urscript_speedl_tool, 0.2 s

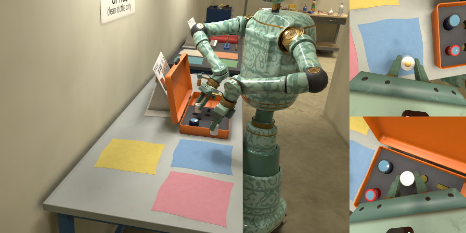R 155 628 1579, -49 84 -22, -40 0 92, 33. L 202 600 1283, -29 94 18, 51 -1 86, 33. Base. Camera 726, 2 40 92, 100 -5 0

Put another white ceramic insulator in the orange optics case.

speedl(in_tool([0.005, -0.066, 0.076, 0.05, 0.14, -0.08]), a=5) # right
rq_move(202) # right
speedl(in_tool([0.000, 0.000, 0.000, 0.00, 0.00, 0.00]), a=5) # left
rq_move(254) # left
set_base([0.000, 0.000, 0.00])
